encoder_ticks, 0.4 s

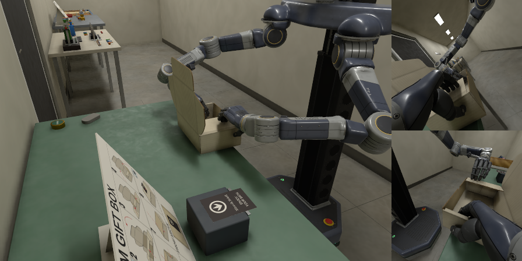R joints 33 77 -95 54 130 -92 -68, 455 -138 811, -49 2 -87, -9 99 7, 5, tips 17 40 123, 21 61 125, 4 60 125, -13 59 121, -27 60 109. L joints 59 60 -87 83 132 -68 -84, 448 96 860, 0 -60 -80, 0 80 -60, 47, tips 15 -16 124, 21 -78 125, 4 -78 125, -12 -79 122, -28 -81 109. Torso joints 482. Base. Camera 900 875 1328, -33 -82 -48, -93 38 -2
2422,2919,969,2660,3522,996,1275,5,17,40,123,21,61,125,4,60,125,-13,59,121,-27,60,109,2725,2729,1062,2996,3554,1276,1096,47,15,-16,124,21,-78,125,4,-78,125,-12,-79,122,-28,-81,109,482,0,0,2048

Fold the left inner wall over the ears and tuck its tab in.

2405,2909,964,2623,3530,975,1277,0,17,48,120,21,53,123,4,58,124,-13,59,121,-28,59,109,2658,2853,1013,3027,3480,1328,1246,38,15,-24,124,21,-74,125,4,-76,125,-12,-73,122,-28,-75,109,480,0,0,2048
